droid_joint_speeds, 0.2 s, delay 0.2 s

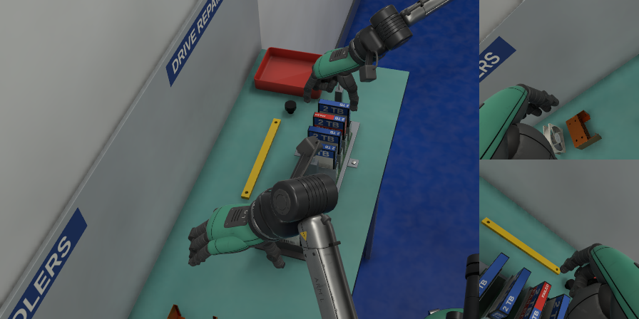R joints -24 114 39 125 78 -60 60, 491 -245 158, -1 0 -100, 100 -2 -1, 56, tips 15 -2 125, 15 96 126, 6 43 74, -10 40 66, -22 39 59. L joints 92 53 -51 110 68 -99 46, 523 212 272, 0 0 -100, -100 0 0, 96, tips 15 12 123, 21 -106 124, 4 -106 125, -13 -107 122, -28 -104 102. Torso joints 222. Camera 304 638 1044, 27 -59 -76, -94 -32 -9

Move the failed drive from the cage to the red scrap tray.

[-0.21, -0.05, 0.03, 0.04, -0.23, 0.06, 0.11, 0.42, 0.000, 0.000, 0.000, 0.000, 0.000, 0.000, 0.000, 0.000, 0.000, 0.000, 0.000, 0.000, 0.000, 0.000, 0.000, 0.00, 0.00, 0.00, 0.00, 0.00, 0.00, 0.00, 0.00, 0.000, 0.000, 0.000, 0.000, 0.000, 0.000, 0.000, 0.000, 0.000, 0.000, 0.000, 0.000, 0.000, 0.000, 0.000, 0.000]
